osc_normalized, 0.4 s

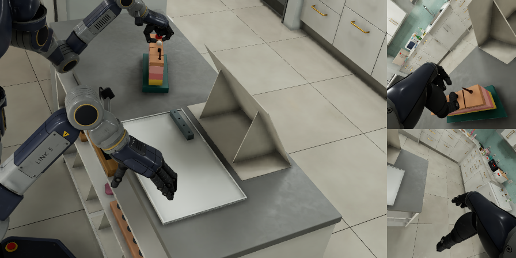R 469 -363 361, 0 0 -100, 100 0 0, 96, tips 15 -12 123, 21 106 124, 4 106 125, -13 107 122, -28 104 102. L 463 548 191, 8 15 -99, -95 -30 -12, 9, tips 17 -30 107, 18 -64 108, 7 -43 74, -10 -41 66, -22 -39 59. Base. Camera 505 -1142 1151, 6 78 -63, 100 0 9

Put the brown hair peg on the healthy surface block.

[0.000, 0.000, 0.000, 0.000, 0.000, 0.000, -1.00, 0.000, 0.000, 0.000, 0.000, 0.000, 0.000, 0.000, 0.000, 0.000, 0.000, 0.000, 0.000, 0.000, 0.000, 0.000, -0.337, 0.413, 0.094, -0.093, 0.069, -0.148, 0.48, -0.006, 0.042, 0.006, -0.006, -0.050, -0.006, 0.000, 0.000, 0.000, 0.000, 0.000, 0.000, 0.000, 0.000, 0.000, 0.000, 0.000, 0.000]
